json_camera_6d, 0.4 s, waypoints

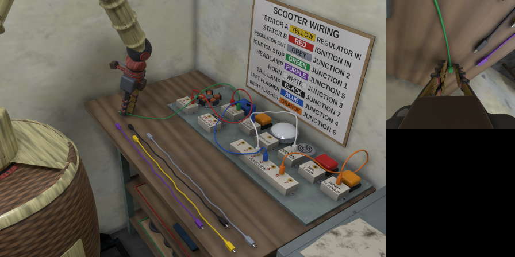R -249 -72 1489, -27 67 69, -38 58 -72, 21. Base. Camera 806, 0 -83 -56
{"arm": {"position": [-0.249, -0.072, 1.489], "rotation": [0.884, 0.457, -0.099, -0.382, 0.583, -0.717], "gripper": 0.021}, "base": [0.000, 0.000, 0.000]}

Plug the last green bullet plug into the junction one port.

{"arm": {"position": [-0.250, -0.067, 1.494], "rotation": [0.883, 0.459, -0.100, -0.386, 0.586, -0.713], "gripper": 0.021}, "base": [0.000, 0.000, 0.000]}
